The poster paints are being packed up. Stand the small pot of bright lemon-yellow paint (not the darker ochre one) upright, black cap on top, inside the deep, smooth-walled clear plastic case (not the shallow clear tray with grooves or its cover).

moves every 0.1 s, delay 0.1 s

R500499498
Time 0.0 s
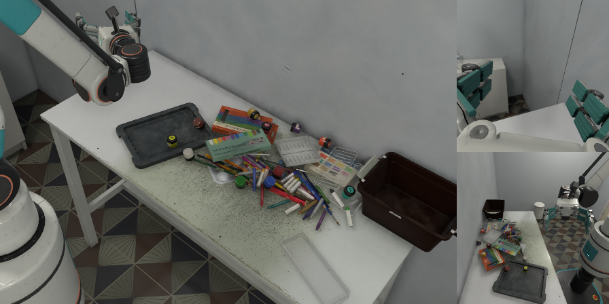C545 R423680552455507589589517543120e399593442

R500500498
R500505499e501507501
R500511499e500514501
R500516499e500519500
R500521498e503521503
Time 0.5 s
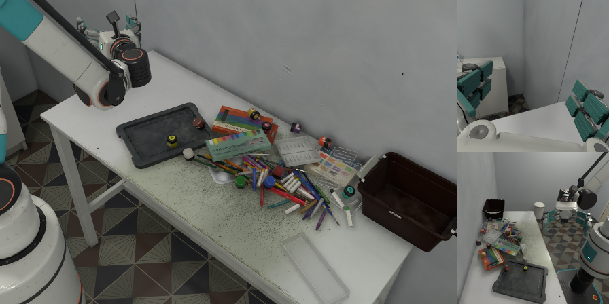C545 R423684552455507589589517543120e400596442

R500524498e506522506
R500521499e504521504
R500518499e501520501
R499518498e501520501
R500519498e501521501
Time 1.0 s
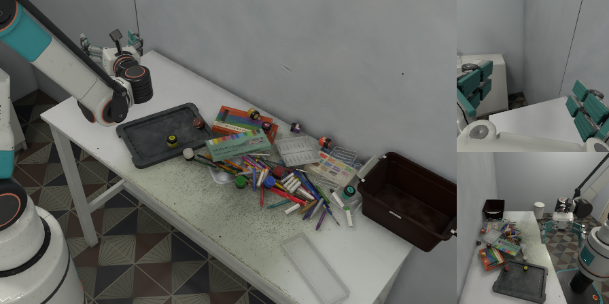C545 R423697552455507589589517543120e401607443

R500519499e501521501
R500518499e501521501
R500519499e501521501
R500519498e502521502
R500519499e501521501
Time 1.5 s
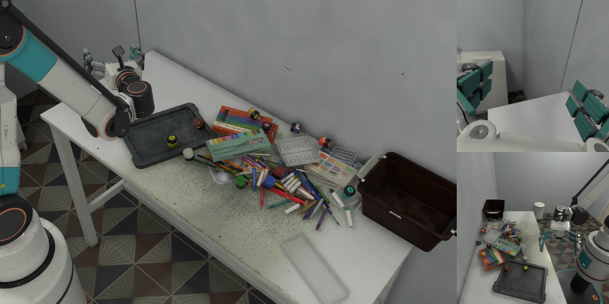C545 R423708552455507589589517543120e401619443

R500519499e501521501
R500519499e501520501
R500517498e501519501
R500513498e497518497
R499507498e495514495
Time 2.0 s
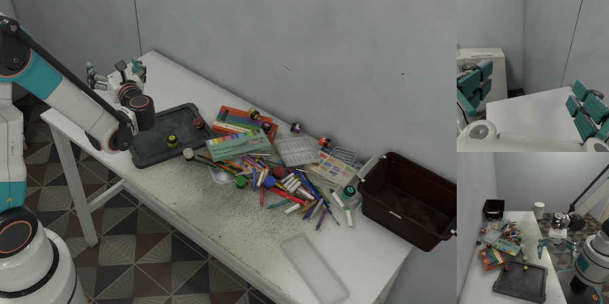C545 R423719552455507589589517543120e401630443

R499502499
R500499499
hold
hold
hold
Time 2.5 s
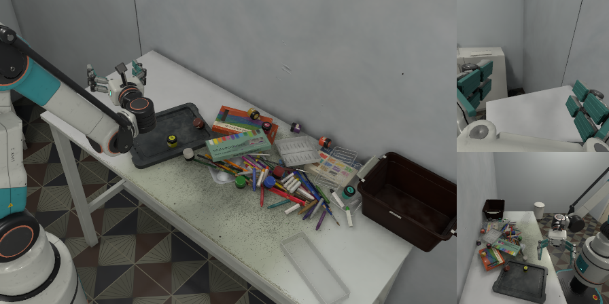C545 R423721552455507589589517543120e399633441

R506505497498503499500
R513512495495506499500
R517518493492509499500
R520521492490511498500
R519521492488512497500
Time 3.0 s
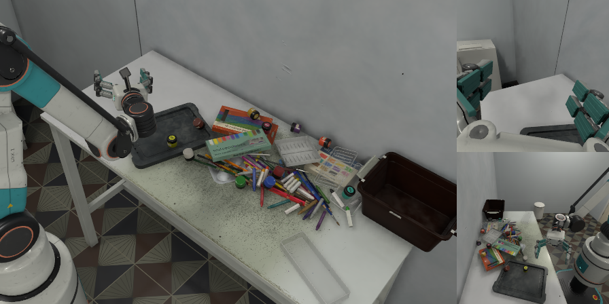C545 R429727550465516592593519532120e400633441

R518520492488513497488
R516520492488513497500
R516519493488513497476
R515518494488513497500
R515518493488513497478
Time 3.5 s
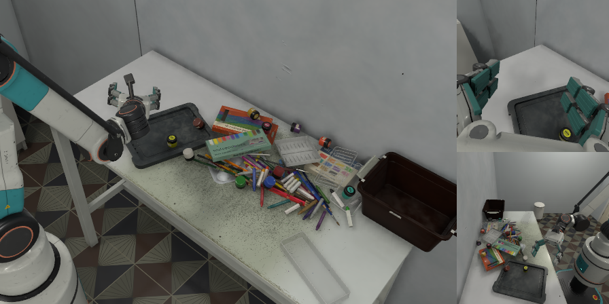C545 R439739547488538592598518505097e395632437

R514519493488513498500
R514519493488513498486
R515519493488513497500
R515520493488513497484
R515521494488513497500
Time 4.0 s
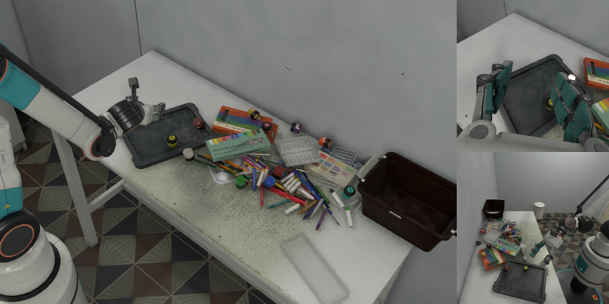C545 R447751543512557581597512477069e392631435

R516523494488513497495
R518526495488513498500
R519528496489511498500
R516525498493507499500
R511518499
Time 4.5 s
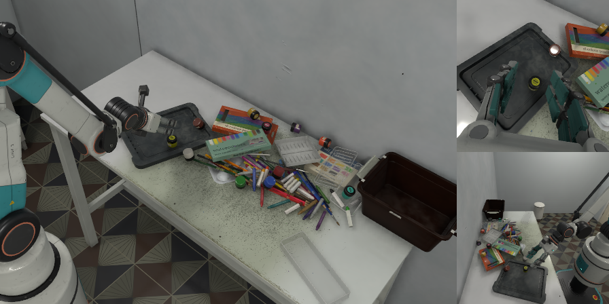C545 R457765541531571563589501455056e397634444

R505509499
hold
hold
hold
hold
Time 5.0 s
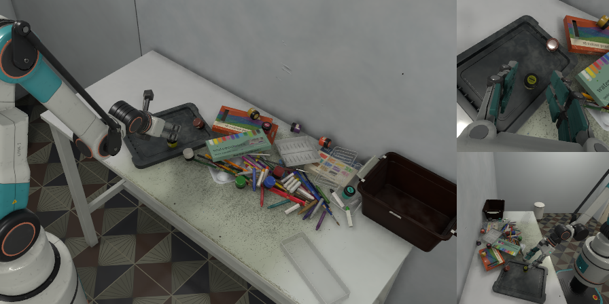C545 R459769541532572562589500454056e401636450

R500498499
R500497498
hold
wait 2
R504505505
R508512510
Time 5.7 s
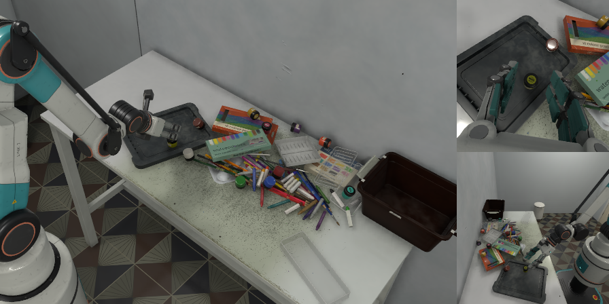C545 R459769541532572562589500454056e400636449

R509519512
R506522510499500500500
R504518507
R502512504
hold
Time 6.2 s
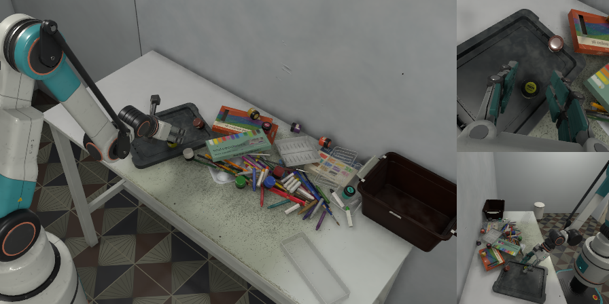C545 R463779547532572561589500454056e409642461

R500500499
R500499498500500500460
R500499499500500500460
R500498499500500500460
R500498499
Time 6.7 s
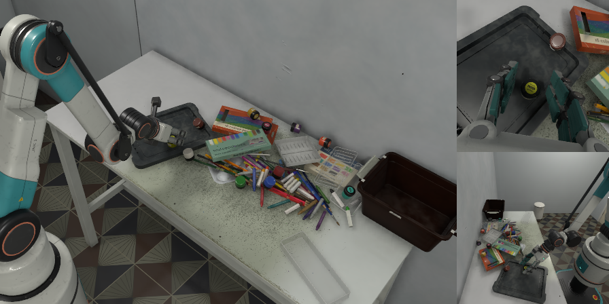C545 R463781547532572561589500454056e410644463

R500498499500500500460
hold
hold
R500499499
hold
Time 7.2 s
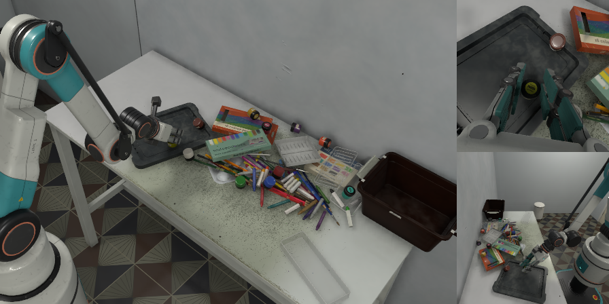C545 R463780547532573561589500454032e410643463

hold
hold
hold
hold
R501489498
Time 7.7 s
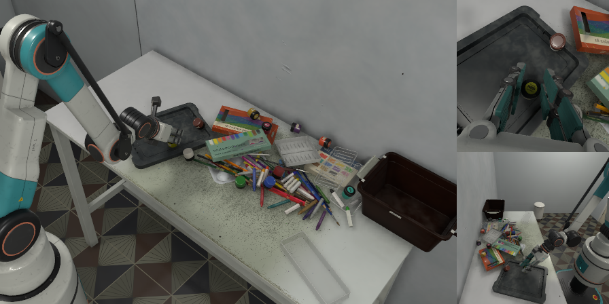C545 R463781547532573561589500454032e410643463

R503479496
R508470488501501500500
R516466480501503499500
R525473470501505499500
R532484463501506499500
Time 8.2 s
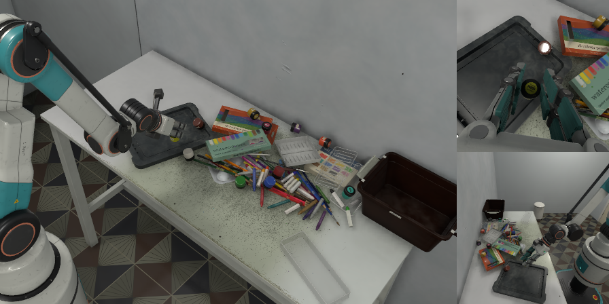C545 R467769543533573560588500452032e403637451

R535493460501507500500
R535498459500507500500
R535499459500508499500
R535499459500509499500
R535499459499509500500
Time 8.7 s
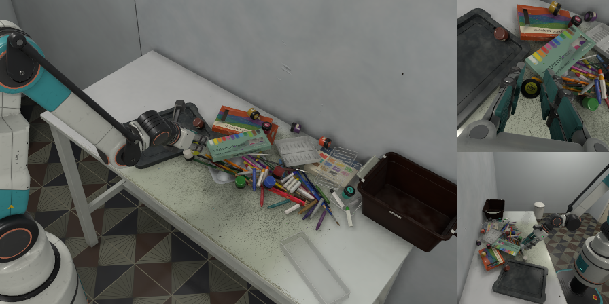C545 R486765521540572557582500442032e405635441

R534499459499509500500
R534499459500509500500
R535499459500509499500
R535500459499509499500
R534500459499510500500
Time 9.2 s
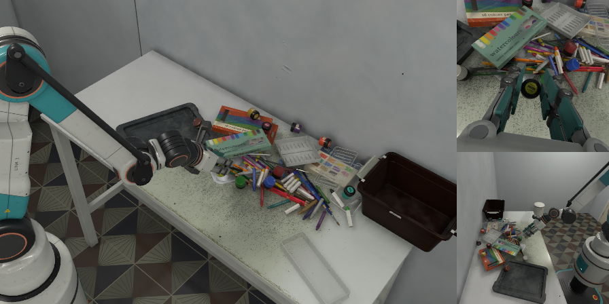C545 R505765499549572550571501430032e410635435

R534499459500510500500
R534499459500509499500
R535499459499509499500
R535499460499510500500
R534499460500509500500
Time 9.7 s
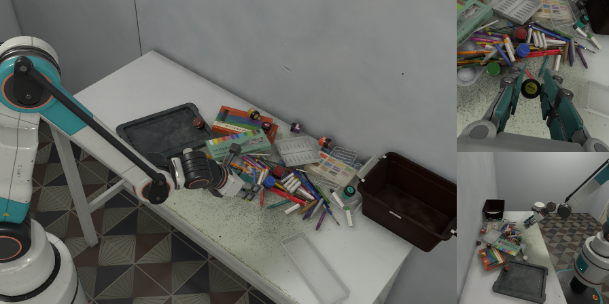C545 R524765476556572541558500419032e417637430

R534499459500508499500
R534499459499508499500
R534499460499508500500
R533499460500507500500
R533499460500507499500
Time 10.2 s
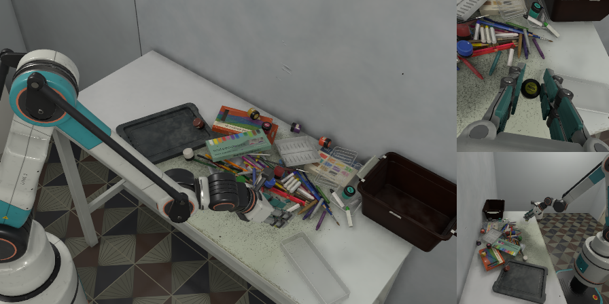C545 R544765453562572532545501411032e425640425

R532503462500506499500
R529507466499504500500
R521509474
R512510484
R504505493
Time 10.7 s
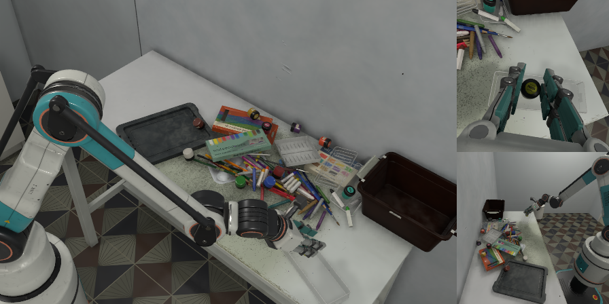C545 R560769434564572527538500407032e436646419

R500500499
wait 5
R498498500
hold
hold
hold
R500507501
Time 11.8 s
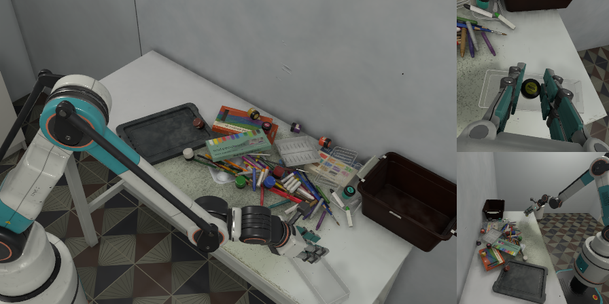C545 R562770432564572526538500407032e438648418

R501516502
R501520501
R499519500
R499513500
R499507500
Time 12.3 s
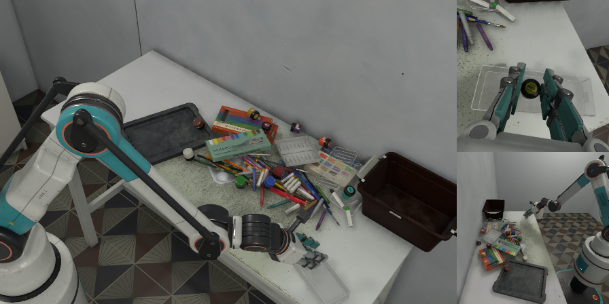C545 R562779433564572526538500407032e444652418

R498502500
hold
R499499500
hold
R499499500500500499524
hold
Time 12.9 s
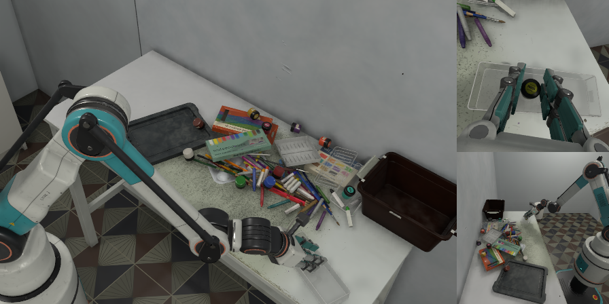C545 R562781433564572526538500407032e446654418

hold
hold
R499497500
R498491499
R497482499
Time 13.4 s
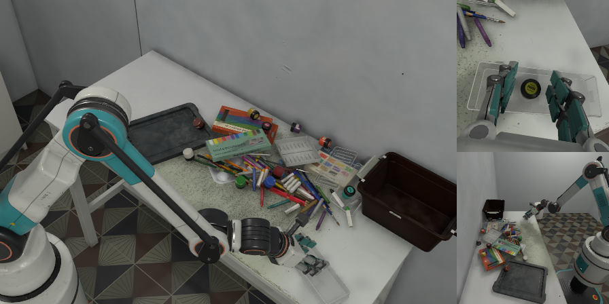C545 R562782433565572526538500407056e446654418

R492472497
R487465495500500500506
R482463493
R480466492
R483475493
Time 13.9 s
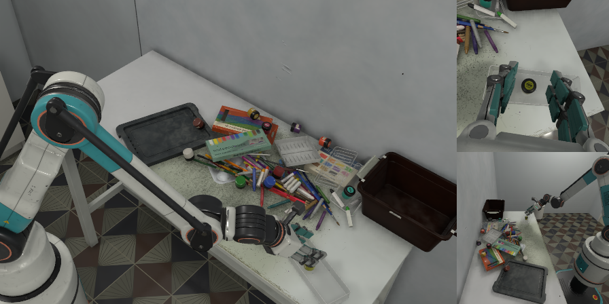C545 R557767431564572526538500407057e433644418

R487484495
R493492497
hold
hold
R499498500
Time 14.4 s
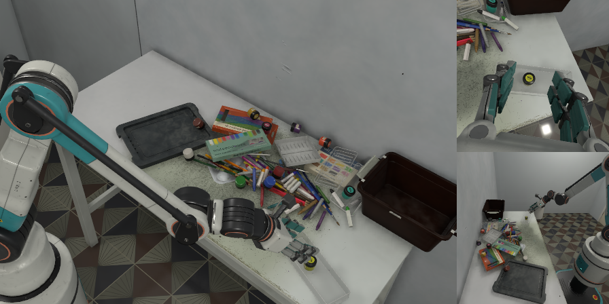C545 R552759428564572526538500407062e424640417

hold
hold
hold
hold
hold
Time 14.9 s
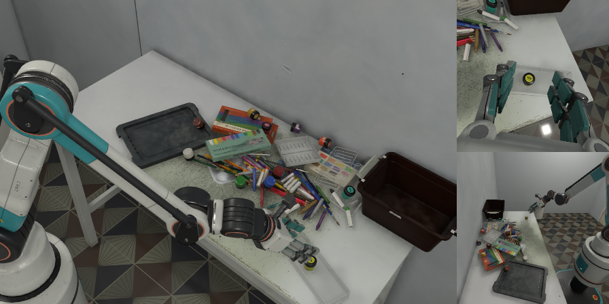C545 R552759428564572526538500407062e424640417

hold
hold
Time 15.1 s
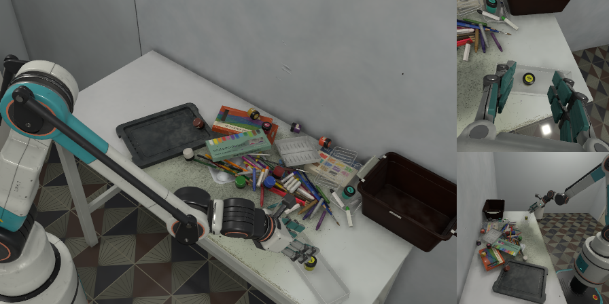C545 R552759428564572526538500407062e424640417

hold
hold
hold
hold
hold
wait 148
done
